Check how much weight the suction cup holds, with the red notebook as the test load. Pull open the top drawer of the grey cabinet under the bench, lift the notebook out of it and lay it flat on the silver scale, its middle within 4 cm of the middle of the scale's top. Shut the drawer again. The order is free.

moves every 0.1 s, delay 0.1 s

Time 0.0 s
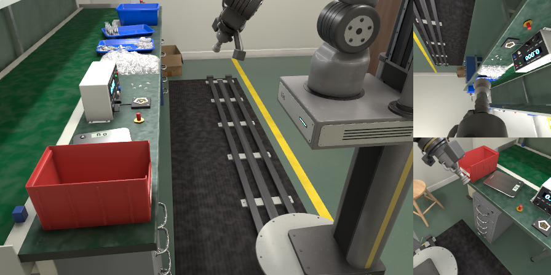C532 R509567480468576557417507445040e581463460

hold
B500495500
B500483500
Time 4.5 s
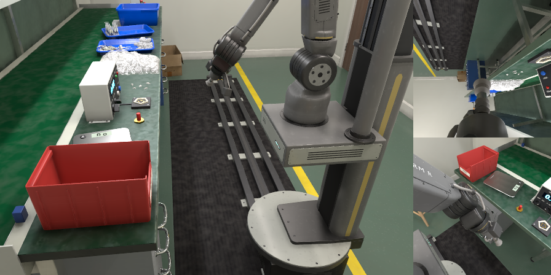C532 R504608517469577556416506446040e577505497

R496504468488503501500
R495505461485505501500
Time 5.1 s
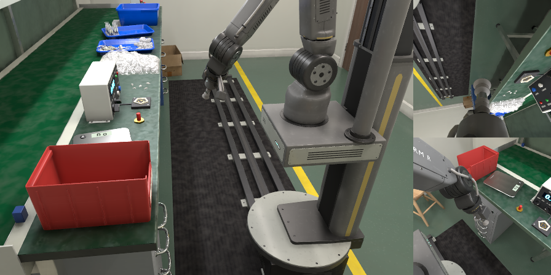C532 R501611493471590533412489455040e574505495

R494507455482505501500
R494508455482505502500
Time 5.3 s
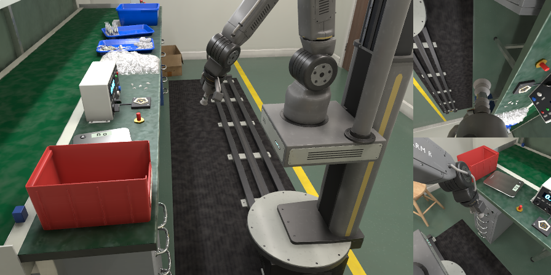C532 R499612483472593522410482460040e572505494

R494509456482505502500
R494510457482505503500
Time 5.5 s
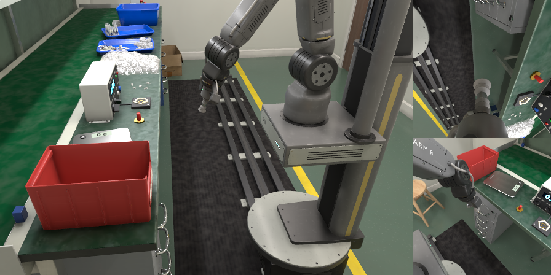C532 R498614473471595511409476466040e570506493

R494512457482506504500
R495514458483506505500
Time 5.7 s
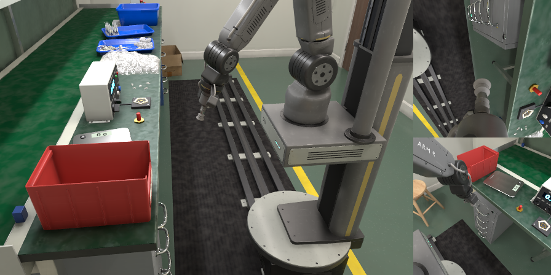C532 R497616463470595499408470474040e567507492

R494516460483506506500
R495518463484506507500
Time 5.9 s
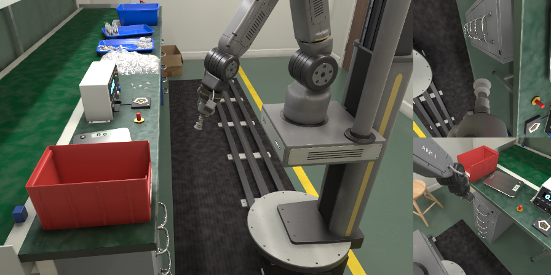C532 R496619454466593488408464482040e563508490

R496520465485506507500
R497524466486507508500
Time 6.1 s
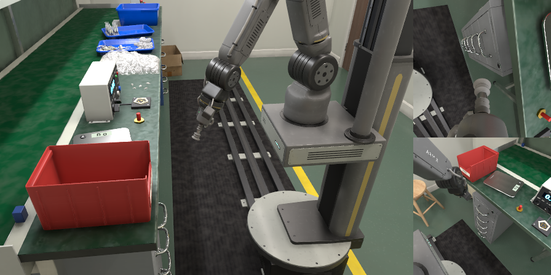C532 R494623446461590479410458492040e559510485

R496527468487508510500e498520443
R496529472488508512500e499526442
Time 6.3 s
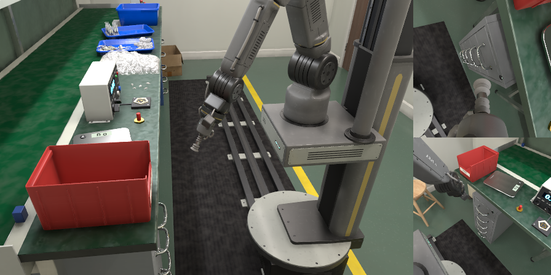C532 R494628438455585472412453501040e558513475

R496531477490509513500e499533441
R498534481492509514500
